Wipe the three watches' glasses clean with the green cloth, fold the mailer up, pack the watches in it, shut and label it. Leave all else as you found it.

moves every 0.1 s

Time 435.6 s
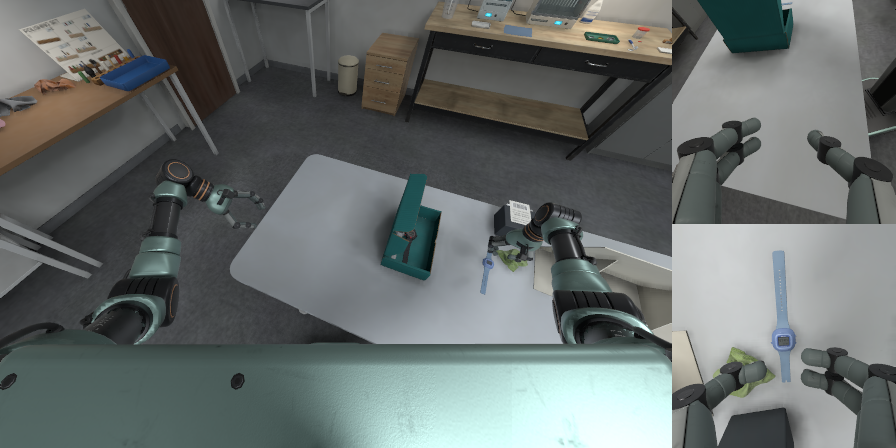C557 R648683334499600500412499548031t500475630i512524631m488524631e611604266 L436649356569573498473524407049t500534646i512467647m488468647e408612278 E500557

hold
hold
hold
R495514491
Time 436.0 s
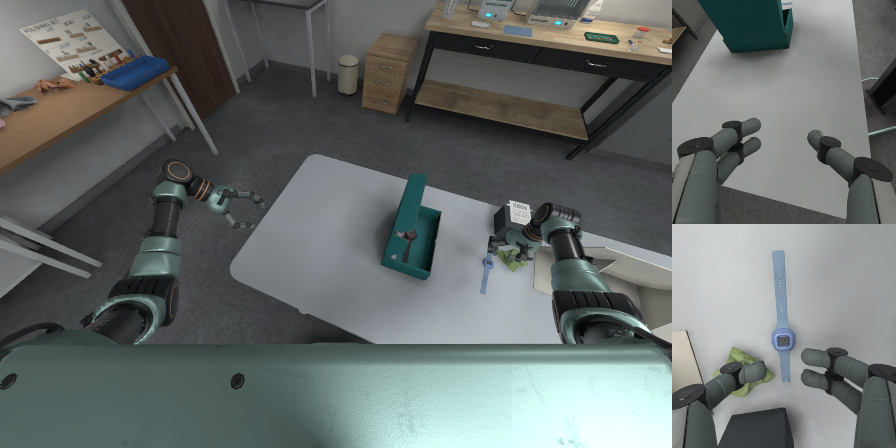C557 R648683334500600500412500548031t500475630i512524631m488524631e611604266 L436649356569573498473524407049t500534646i512467647m488468647e408612278 E500557

R491528483
R489536479500499500500
R491533483
R494528489
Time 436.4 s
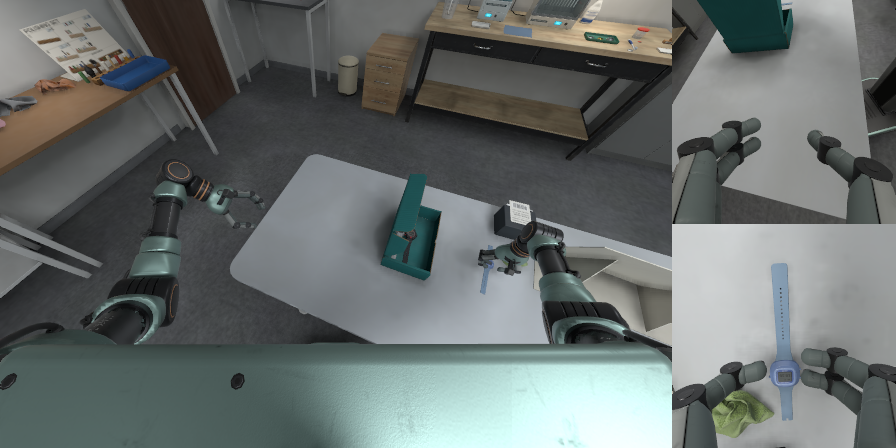C557 R645696327500600500412500547031t500475630i512524631m488524631e608608263 L436649356569573498473524407049t500534646i512467647m488468647e408612278 E500557

R497523496
R500518499
R500513499
R499507499
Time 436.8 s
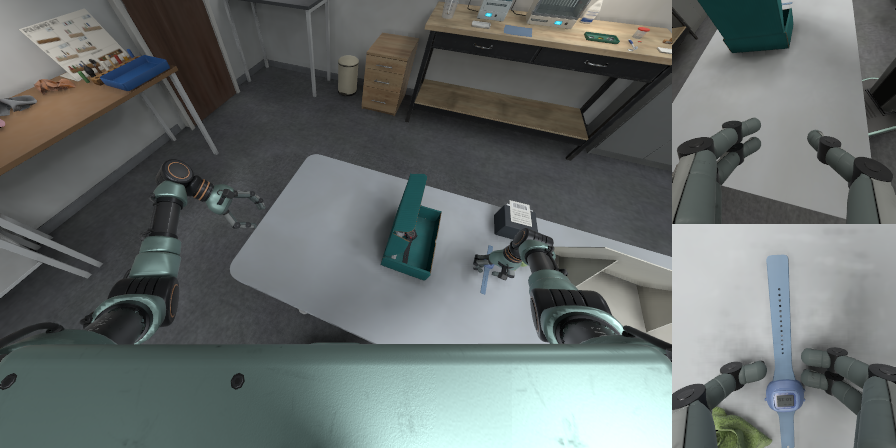C557 R644705326499600500412500547031t500475630i512524631m488523631e605608268 L436649356569573498473524407049t500534646i512467647m488468647e408612278 E500557

hold
R499500498m500501500
hold
Rt500506500i500495500m500495500
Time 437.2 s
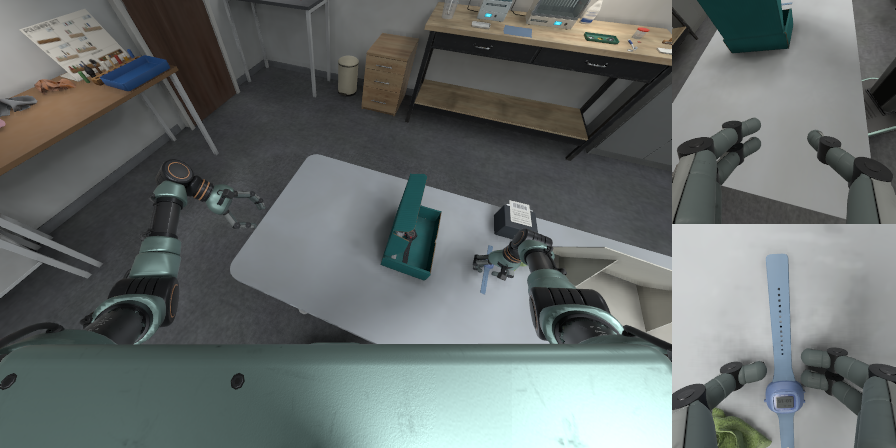C557 R644705326500600500412500547031t500475630i512524631m488523630e604608269 L436649356569573498473524407049t500534646i512467647m488468647e408612278 E500557

Rt500505500
Ri500495500
Rt500502500i500495500m500495500
Rt500502500i500495500m500495500
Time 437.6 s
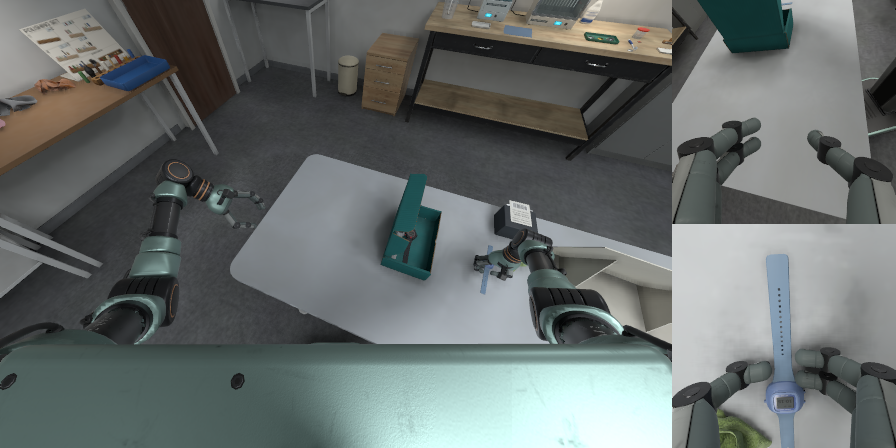C557 R644705326500600500412500547020t500480629i512517630m488517630e604608269 L436649356569573498473524407049t500534646i512467647m488468647e408612278 E500557

Rt500503500i500495500m500495500
Rt500503500i500495500m500495500
Rt500499500i500495500m500500501
Ri500495500m500501500
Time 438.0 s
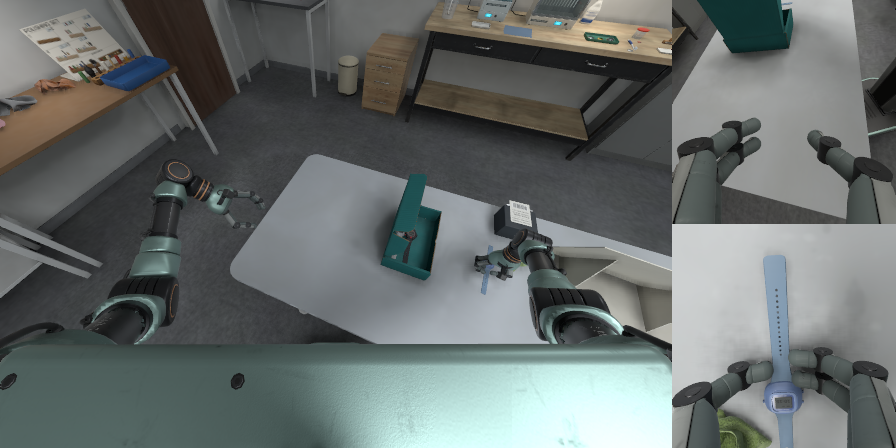C557 R644705326500600500412500547015t500481629i512511630m488514631e604608269 L436649356569573498473524407049t500534646i512467647m488468647e408612278 E500557

Ri500495500
Rt500501500i500501500m500499500
Rt500503499i500500499m500498499
Rt500505499i500499499m500497499
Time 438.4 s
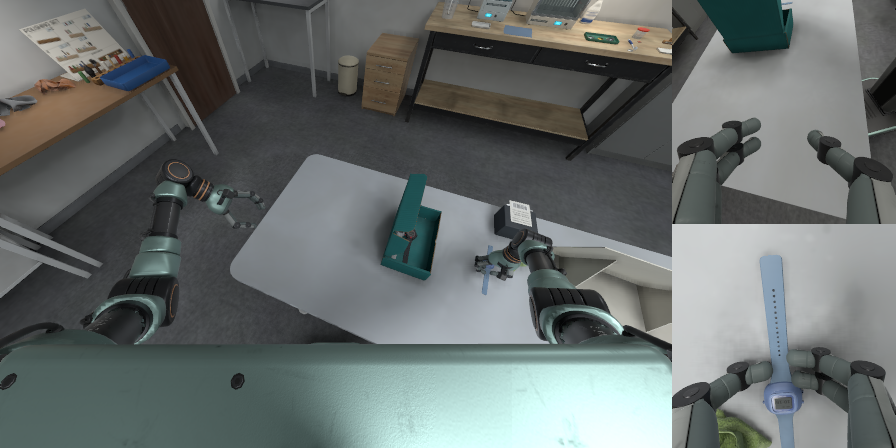C557 R644705326500600500412500547014t500481629i512511630m488514630e604608269 L436649356569573498473524407049t500534646i512467647m488468647e408612278 E500557

Ri500498499
Ri500497499
hold
Rm500497499
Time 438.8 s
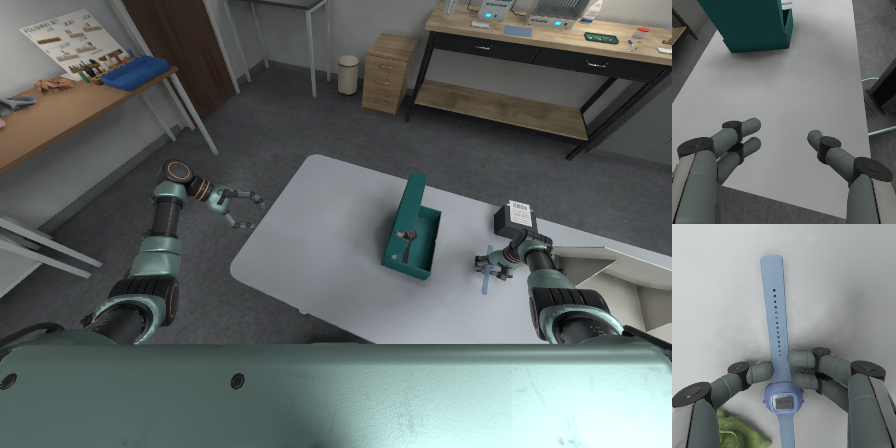C557 R644705326500600500412500547014t500482629i512511630m488514630e604608269 L436649356569573498473524407049t500534646i512467647m488468647e408612278 E500557

hold
hold
hold
hold
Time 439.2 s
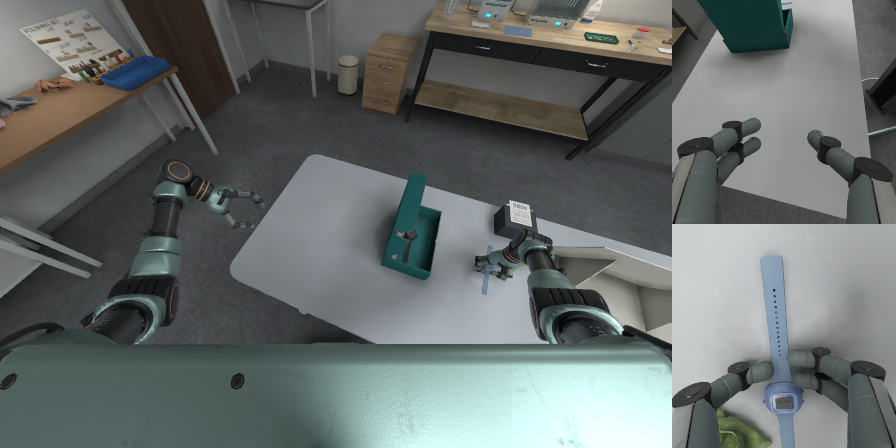C557 R644705326500600500412500547014t500482629i512511631m488514630e604608269 L436649356569573498473524407049t500534646i512467647m488468647e408612278 E500557

hold
Rt500506497i500495498m500495498
Rt500508496i500493497m500494497
R499496499m500493497
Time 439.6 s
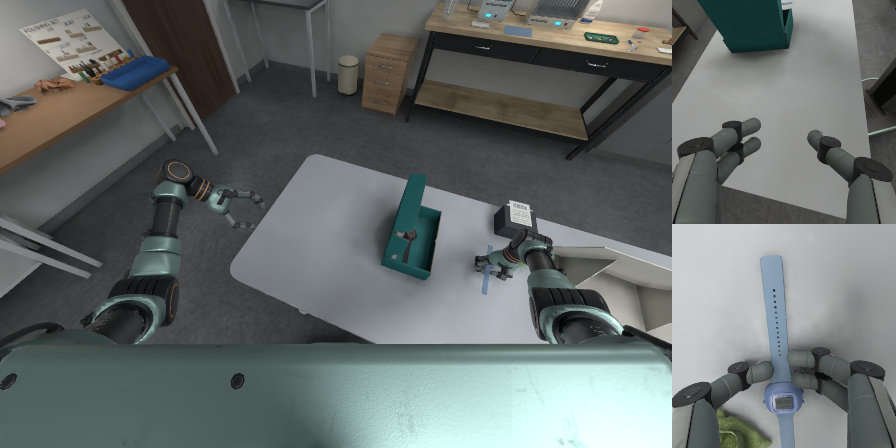C557 R644705326500600500412500547013t500482629i512511631m488514630e604608269 L436649356569573498473524407049t500534646i512467647m488468647e408612278 E500557

R499491499t500509496
R500488499t500508497i500494497m500494498
R500487499t500506497i500495497m500495498
R500483499
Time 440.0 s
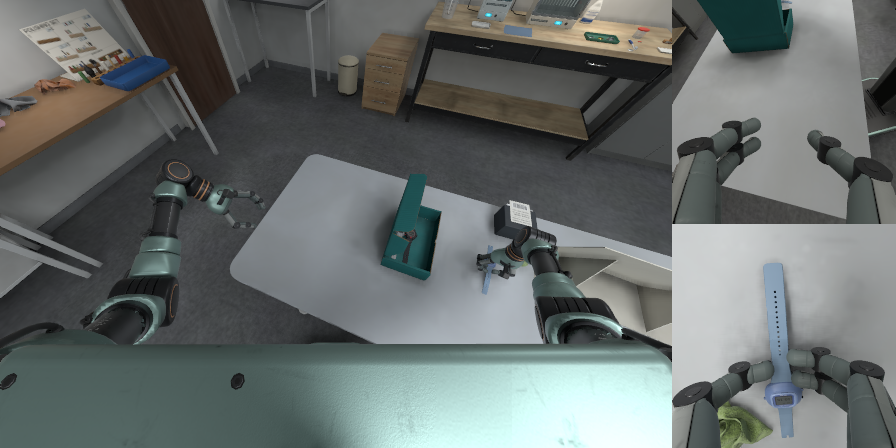C557 R644701326500600500412500547013t500482630i512511631m488514631e606609265 L436649356569573498472524407049t500534646i512467647m488468647e408612278 E500557

R499477499
R499466498
R500456499
R500451499t500507496i500494496
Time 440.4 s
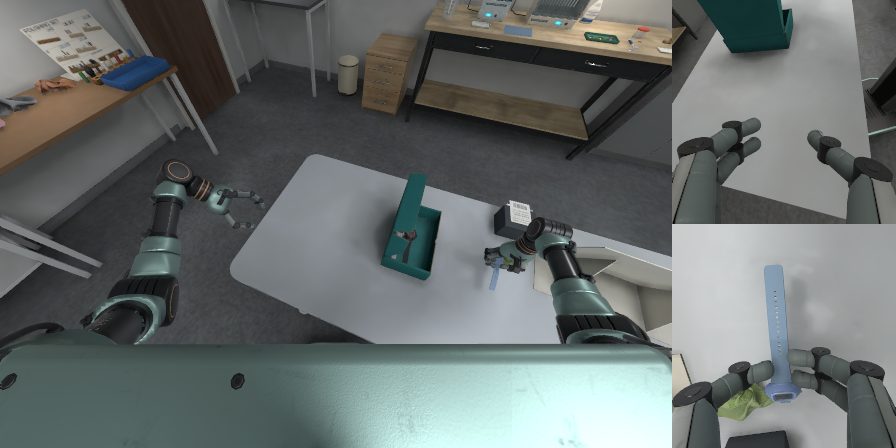C557 R644686326500600500412500547013t500482630i512511631m488514631e611607257 L436649356569573498472524407049t500534646i512467647m488468647e408612278 E500557

R500454499m500494497
R500470499t500508496i500493496
R500487499
Rt500507496
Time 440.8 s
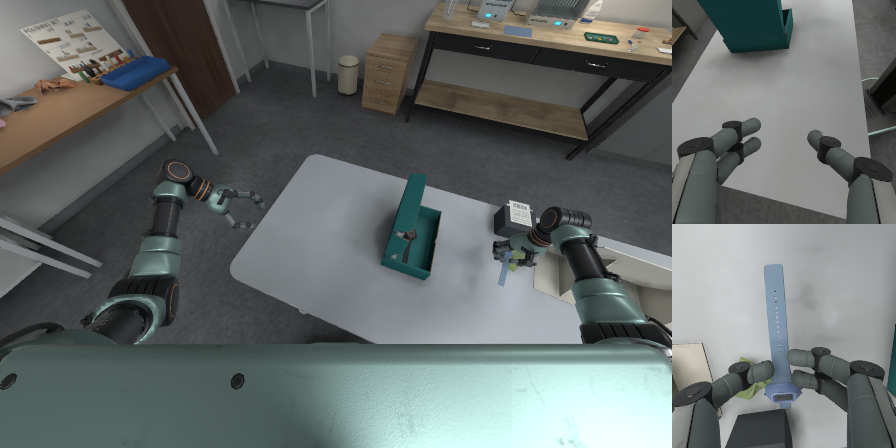C557 R644676326500600500412500547013t500482630i512511631m488514631e617603253 L436649356569573498472524407049t500534646i512467647m488468647e408612278 E500557

Rt500506497i500494497m500495498
hold
hold
R479495505503499498500
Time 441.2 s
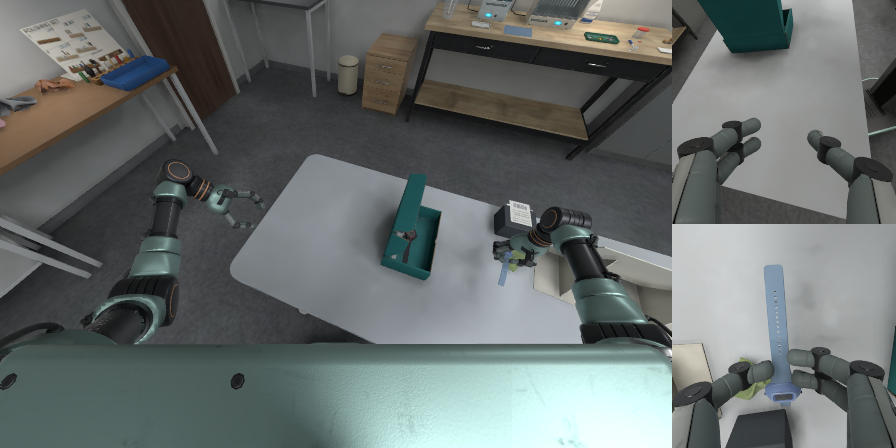C557 R644676326500600500412500547013t500482630i512511631m488514631e617603253 L436649356569573498472524407049t500534646i512467647m488468647e408612278 E500557

R458492511505498497500
R446490514506498496500
R445490514507498496500
R447490514507498497500
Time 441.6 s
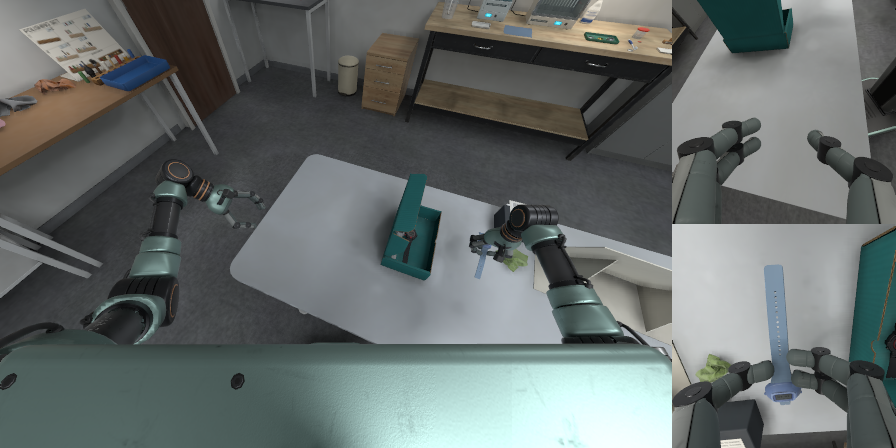C557 R623673333506599509410501544013t500482630i512511631m488514631e612609248 L436649356569573498472524407049t500534646i512467647m488468647e408612278 E500557

R447491515507498497500
R447491514506498497500t500504498i500496498m500497499
R448491514507498497500
R447490514507498497500
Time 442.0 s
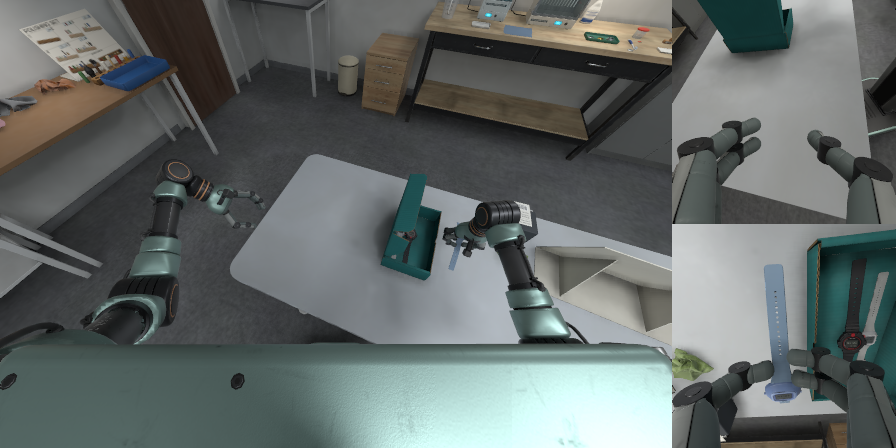C557 R604670339509598517409501542013t500482630i512511631m488514631e599618249 L436649356569573498472524407049t500534646i512467647m488468647e408612278 E500557

R448492514506498496500
R454501515504498497500
R462511514
R474523512498499500500
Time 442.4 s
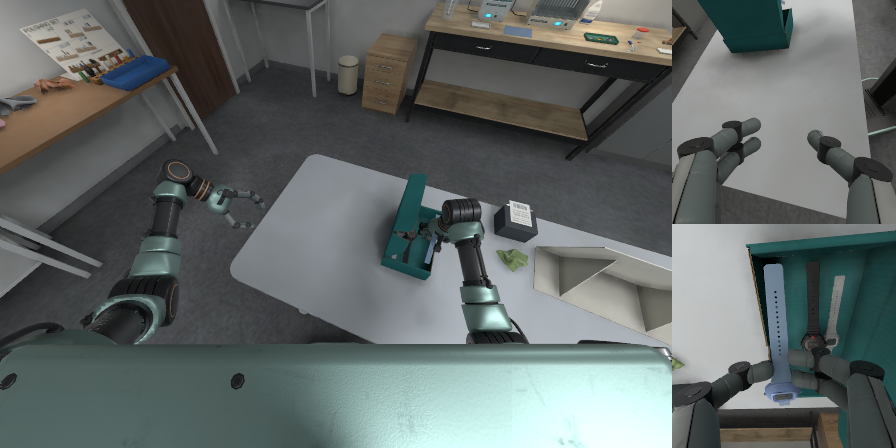C557 R584672346512597523408502540013t500482630i512511631m488514631e579626253 L436649356569573498473524407049t500534646i512467647m488468647e408612278 E500557

R486530510495500501500
R493533508495500502500
R495532506496500502500
R497529502i500496497m500497498
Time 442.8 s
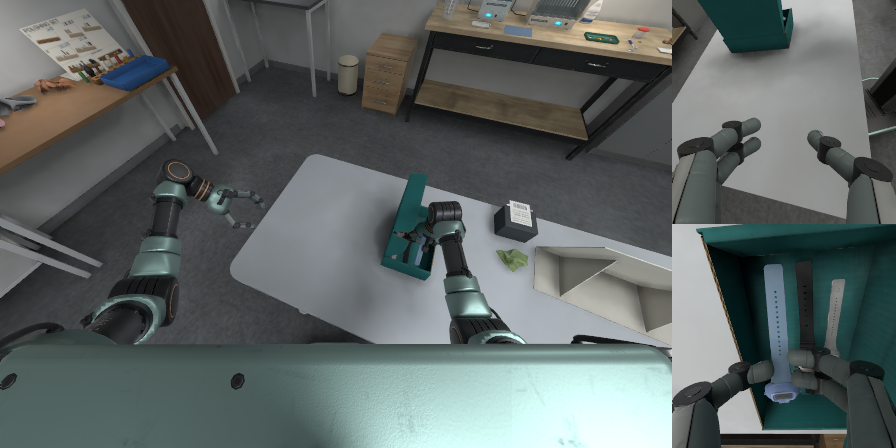C557 R581685349510598516408503540013t500482630i512511631m488514631e572626259 L436649356569573498473524407049t500534646i512467647m488468647e408612278 E500557

R497527500
R498526498
R499524498
R499521498
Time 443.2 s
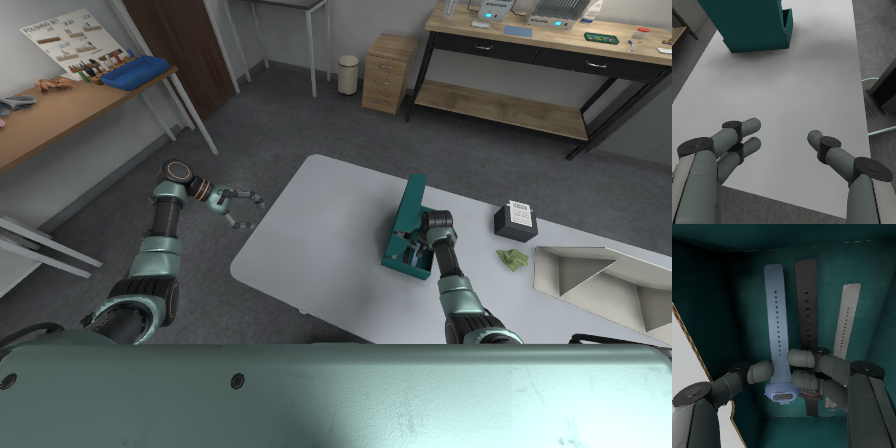C557 R580696349510598516408503540013t500482630i512511631m488514631e570626261 L436649356569573498473524407049t500534646i512467647m488468647e408612278 E500557

R500517498
R500515497
R500514496
R499509497
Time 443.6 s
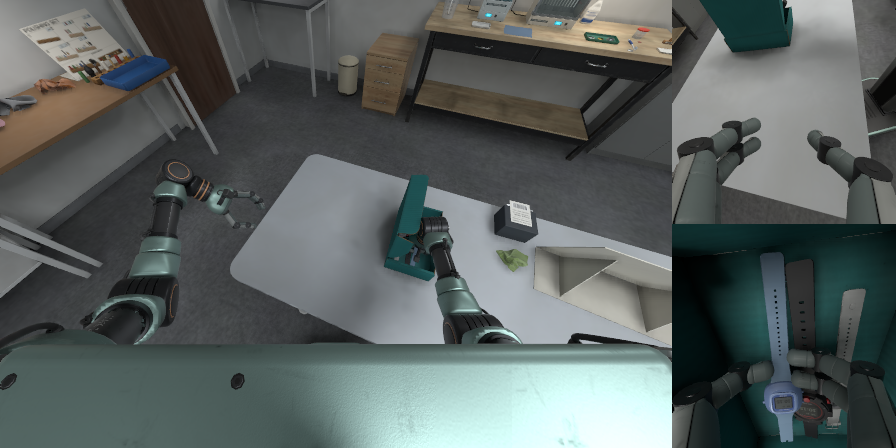C557 R580702348510598516408503540013t500482630i512511631m488514631e569626261 L436649356569573498473524407049t500534646i512467647m488468647e408612278 E500557

R500502498
hold
hold
hold
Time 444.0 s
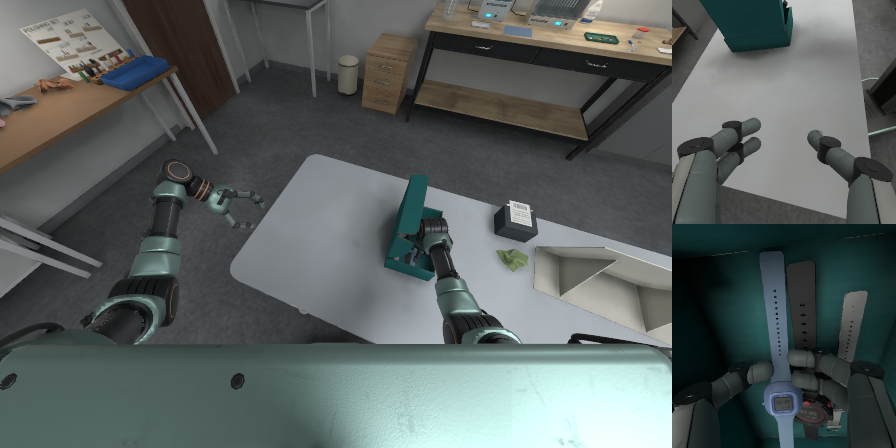C557 R580703348510598516408503540013t500482630i512511631m488514631e569626261 L436649356569573498473524407049t500534646i512467647m488468647e408612278 E500557

hold
hold
R501499499
hold
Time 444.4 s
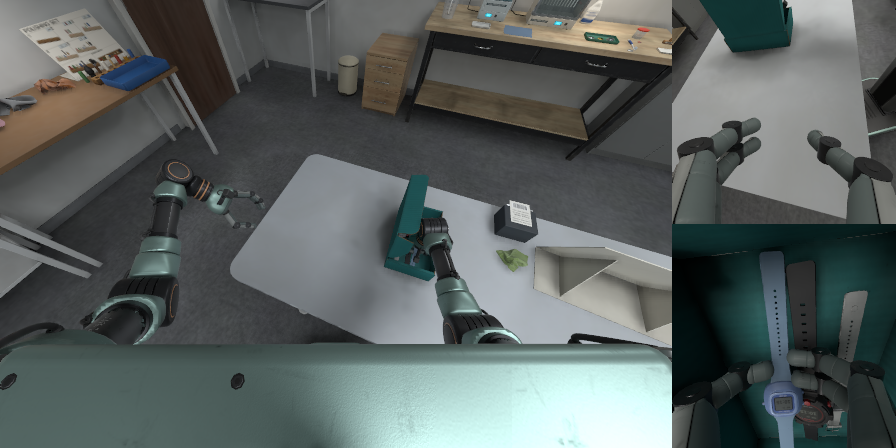C557 R580702348510598516408503540013t500482630i512511631m488514631e569626261 L436649356569573498473524407049t500534646i512467647m488468647e408612278 E500557

hold
hold
Rt500502499i500498499m500499500
Rt500499500i500499500m500499500
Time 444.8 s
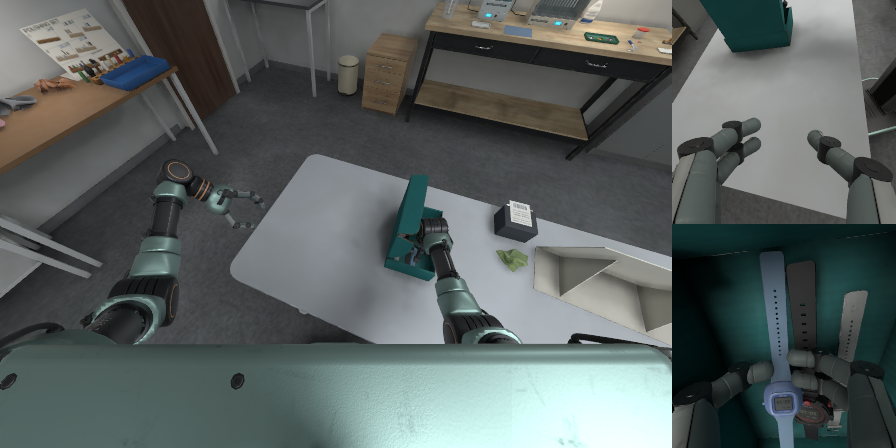C557 R580702348510598516408503540013t500482630i512511631m488514631e569626261 L436649356569573498473524407049t500534646i512467647m488468647e408612278 E500557

Rt500498500i500502500m500502500
Rt500497500i500503500m500503500
Rt500496500i500505500m500505500
Rt500495500i500508500m500505500
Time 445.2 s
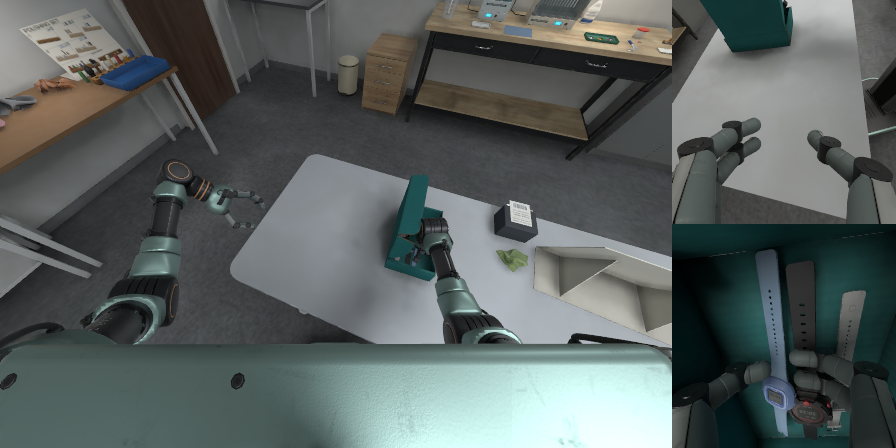C557 R580703348510598516408503540020t500479630i512514631m488518631e569626261 L436649356569573498473524407049t500534646i512467647m488468647e408612278 E500557

Ri500508500
hold
Rt500499499i500505500
hold
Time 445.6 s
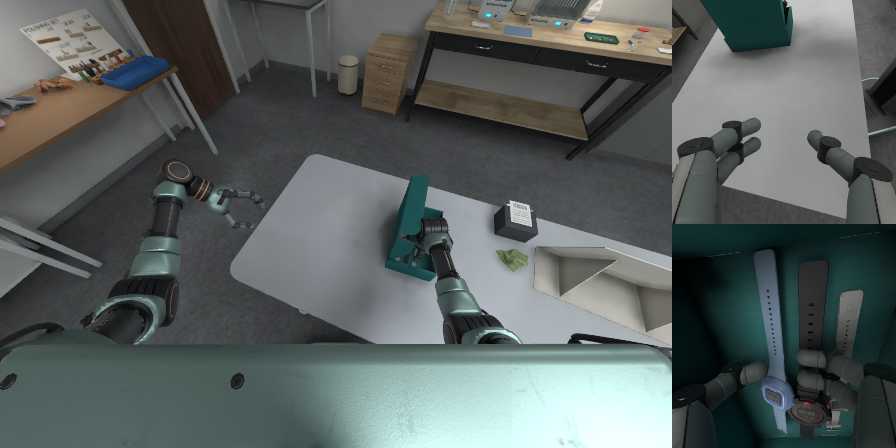C557 R580702348510598516408503540027t500476629i512521630m488520631e569626261 L436649356569573498473524407049t500534646i512467647m488468647e408612278 E500557

hold
hold
Rt500501500
Ri500500501
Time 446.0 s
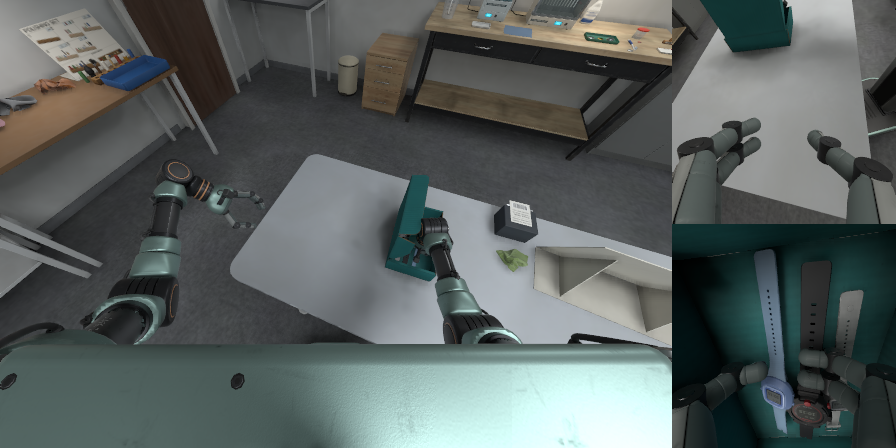C557 R580702348510598516408503540027t500477629i512522630m488520631e569626261 L436649356569573498473524407049t500534646i512467647m488468647e408612278 E500557

R500495499t500501501
R499489498
R499481496t500502501i500499500
R498474495t500502500
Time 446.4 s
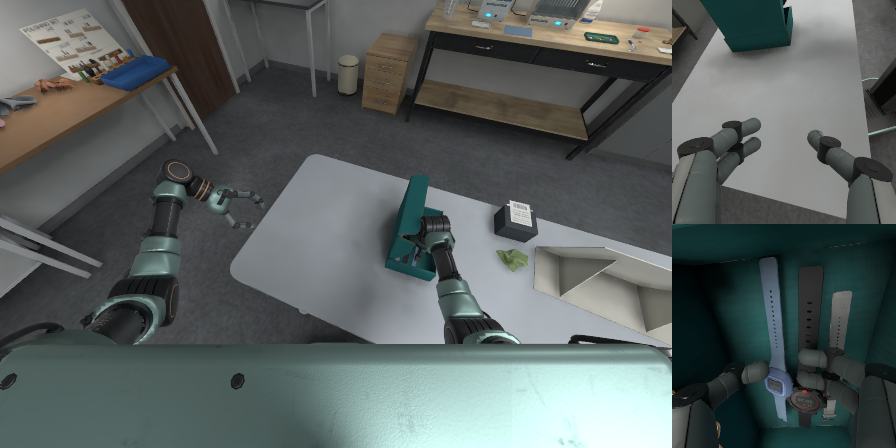C557 R580697347510598517408503540025t500478630i512521631m488520631e569626259 L436649356569573498473524407049t500534646i512467647m488468647e408612278 E500557

R497469494i500498500
R497465494
R501462494501500499500
R508458496503500499500
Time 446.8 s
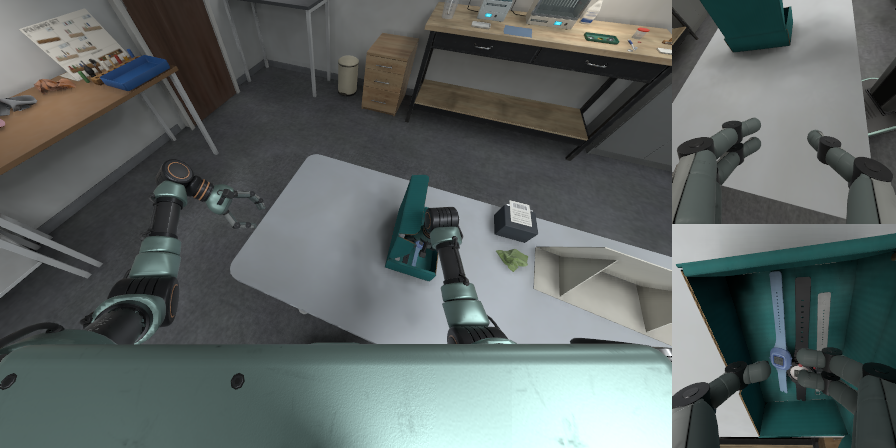C557 R579683345511598518408503540024t500479630i512520631m488520631e570627255 L436649356569573498473524407049t500534646i512467647m488468647e408612278 E500557

R513456497506500498500
R517455497507500498500
R514465498506500499500
R508482499
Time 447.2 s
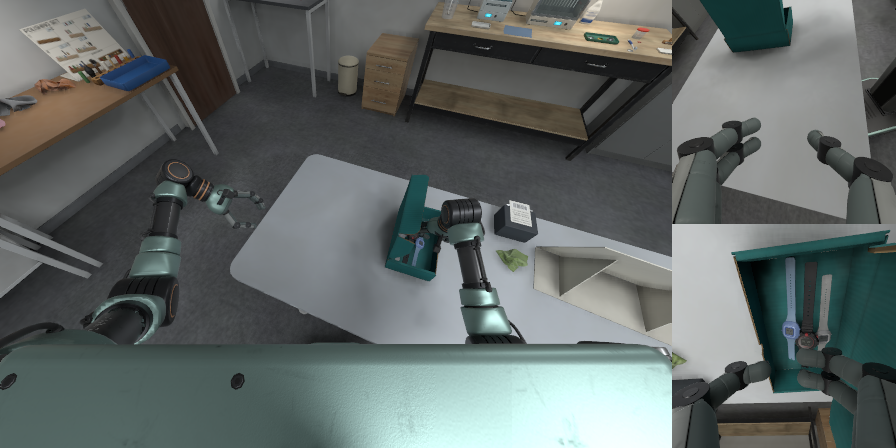C557 R584668345513596526408502540024t500479630i512520631m488520631e578626251 L436649356569573498473524407049t500534646i512467647m488468647e408612278 E500557

hold
hold
hold
R500499499
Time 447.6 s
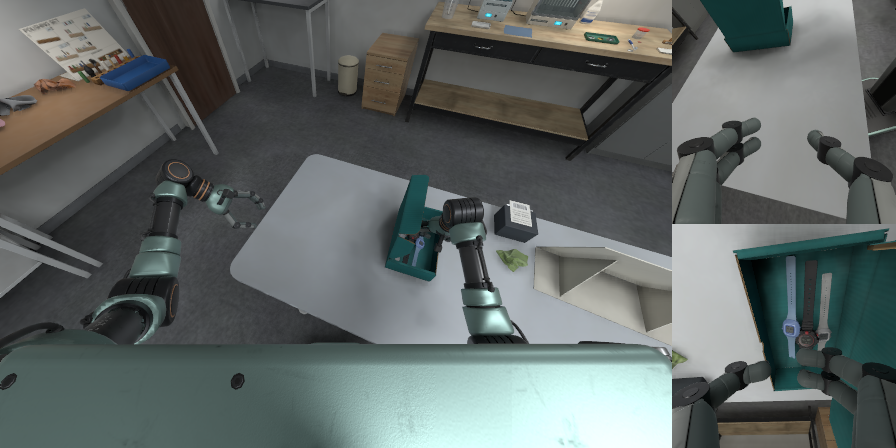C557 R585667345513596526408502540024t500479630i512520631m488520631e579626251 L436649356569573498473524407049t500534646i512467647m488468647e408612278 E500557

Rt500498502i500502502m500502502
Rt500487511i500513510m500513510
Rt500469517i500533517m500533517
Rt500456513i500542513m500541513
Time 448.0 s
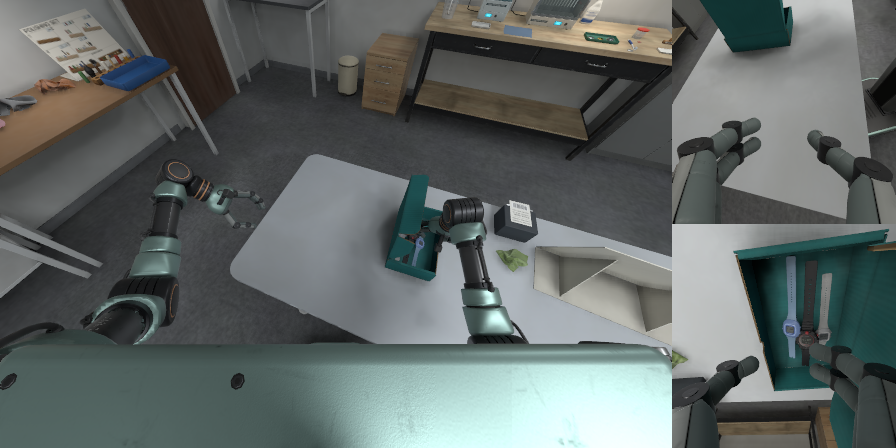C557 R585667345513596526408502540067t500458645i512542646m488543646e579626251 L436649356569573498473524407049t500534646i512467647m488468647e408612278 E500557

Rt500464505i500536505m500535505
Rt500476499
Rt500488498i500512498m500512498
Rm500507499
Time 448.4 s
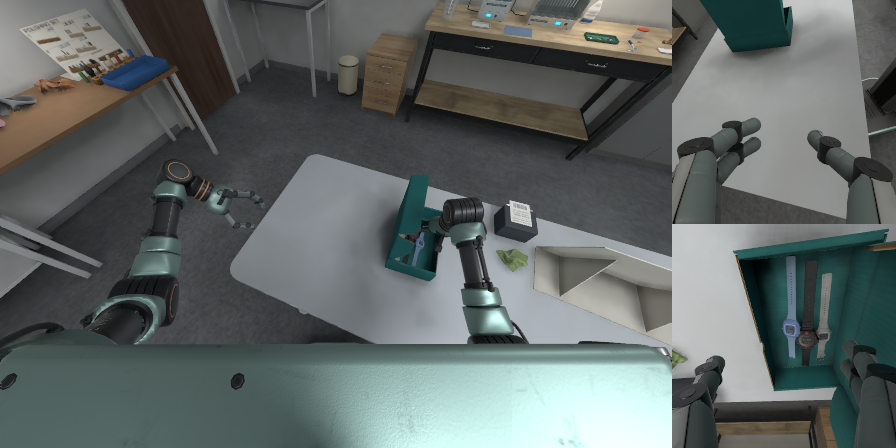C557 R585667345513596526408502540126t500426646i512571647m488571647e579626251 L436649356569573498473524407049t500534646i512467647m488468647e408612278 E500557

R500499499
R505488497t500511500i500491500m500490500 L505493498498497500500
R514469494t500513500i500488500m500487500 L515482497494491499500
R521453493t500512500i500489500m500489500 L523474495491487498500
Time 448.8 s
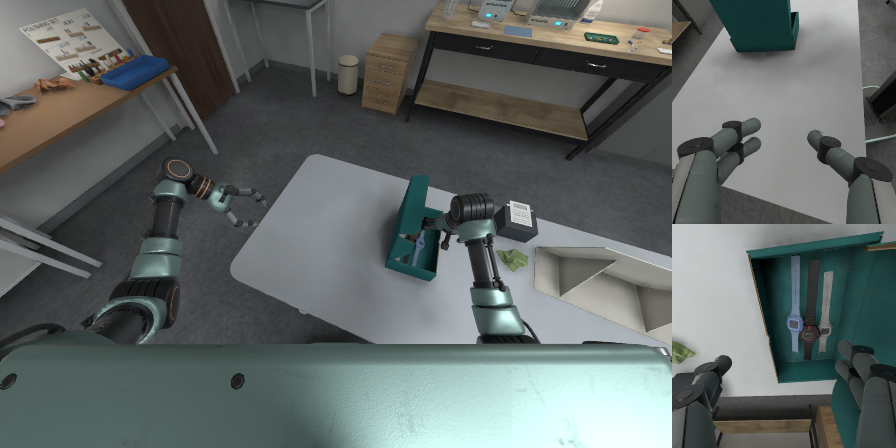C557 R589659343513596526408502540109t500436646i512563647m488562647e583625251 L440645355569572500480519404049t500534646i512467647m488468647e409613277 E500557

R522447492500500500500t500508499i500490499m500489499 L525471494490485498500
R516451495499499502500t500506500i500490500m500491500 L525470495490485498500
R507457500498496507500t500505500i500496500m500495500 L524470496490485498500
R498465505498493512500t500502500 L524472496489486497500
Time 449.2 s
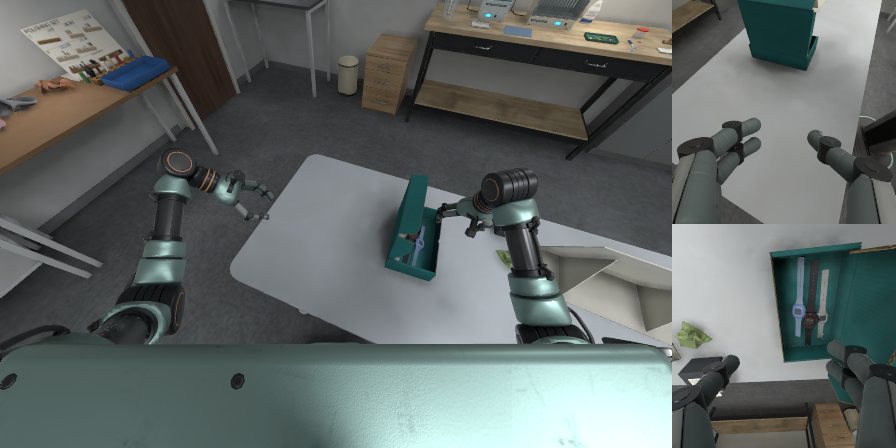C557 R593640343506596526407497537093t500444646i512554647m488554647e599617255 L450633354570571505502505400049t500534646i512467647m488468647e410615275 E500557

R493470507498491515500t500505501i500492500m500491500 L524471496489485497500
R490475508498490516500t500499500i500498500m500498500 L524471496490485498500
R487475509498489517500t500503500i500498500m500497500 L524470495490485498500
R484477510498490517500t500502499i500502500m500503500 L519477496492489498500
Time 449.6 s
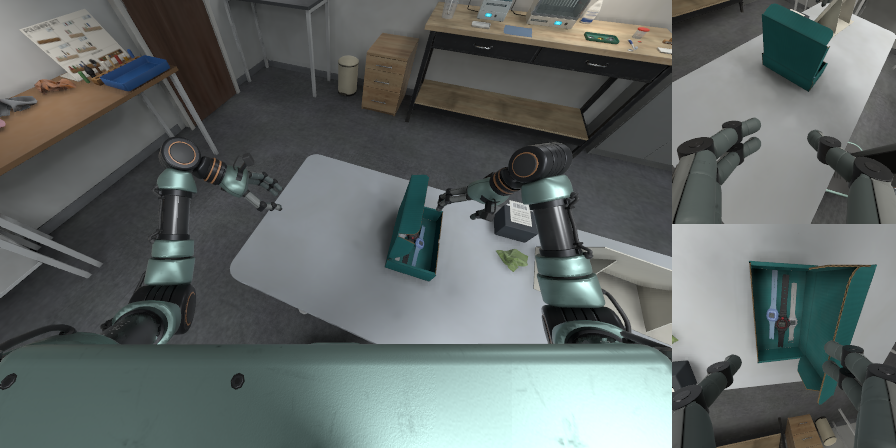C557 R588630346481596522406476524087t500446646i512551647m488550647e607609261 L459621352571570509522490403049t500534646i512467647m488468647e415616275 E500557

R482479510498490517500 L509487497
R478482510497490517500 L502496499499498499500
R474484511497489517500
R468488511498489517500
